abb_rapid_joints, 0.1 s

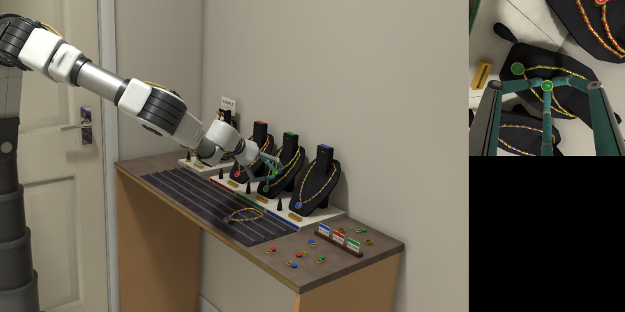R joints 55 58 -90 84 1 -30 91, 756 -417 88, 81 -8 -59, 59 -4 81, 17, tips 0 -15 198, 13 8 198, -12 7 198. Torso joints 496. Base. Camera -541 -1544 722, 66 68 -32, 72 -69 4
MoveAbsJ [55.2,58.5,-90.4,84.1,1.4,-30.1,91.2], vmax, fine, tool0;
g_MoveTo 16.8;
Set_thumb [0.0,-14.9,198.0];
Set_index [13.5,8.0,198.3];
Set_middle [-11.7,7.5,198.3];
Set_torso [496.0];
Set_base [0.0,0.0,0.0];

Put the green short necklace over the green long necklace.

MoveAbsJ [54.5,58.4,-89.9,83.8,0.4,-29.7,92.0], vmax, fine, tool0;
g_MoveTo 2.0;
Set_thumb [0.0,-6.9,195.5];
Set_index [2.0,0.5,193.8];
Set_middle [-0.7,1.0,193.8];
